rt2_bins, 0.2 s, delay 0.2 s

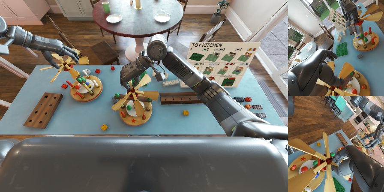R 337 68 279, 5 8 -100, -28 96 6, 7, tips 15 34 124, 24 55 125, 6 56 125, -10 43 56, -22 42 51. L 431 381 333, 1 0 -100, -43 90 0, 74, tips 15 -2 125, 24 -92 126, 6 -92 126, -10 -40 66, -21 -39 60. Base. Head 0 62. Camera 56 3 705, 47 0 -88, 0 -100 0

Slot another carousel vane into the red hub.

0 133 128 129 128 128 126 227 127 127 128 128 131 128 128 131 128 128 128 128 128 128 128 128 128 128 128 128 128 57 128 128 128 128 128 128 128 128 128 128 128 128 128 128 128 128 128 128 128 128
